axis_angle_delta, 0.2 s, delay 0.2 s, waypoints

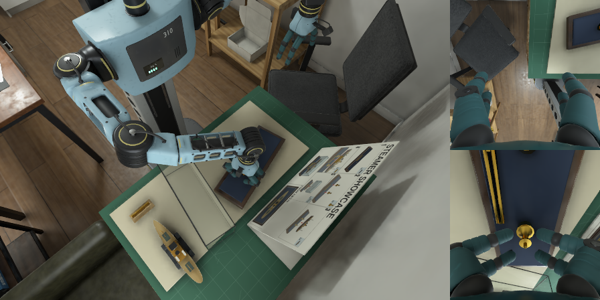R 525 -26 860, 3 -10 -99, 97 25 0, 29, tips 18 -22 109, 19 22 109, -19 22 109, -19 -21 109. L 378 366 1084, 0 0 -100, 0 -100 0, 112, tips 19 66 131, 19 -66 131, -19 -66 131, -19 66 131. Base. Camera 702 -278 1687, -32 30 -90, 69 72 0

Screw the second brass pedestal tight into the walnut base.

right position: 1.4 1.3 -0.1; rotation: -0.01 0.00 1.00 62.1; gripper: 2.9; thumb: 0.0 -0.1 -0.1; index: 0.0 0.0 -0.1; middle: 0.0 -0.1 0.0; ring: 0.0 0.0 0.0
left position: 0.0 -0.1 0.0; rotation: 0.76 -0.65 0.03 0.1
base: 0.0 0.0 0.0
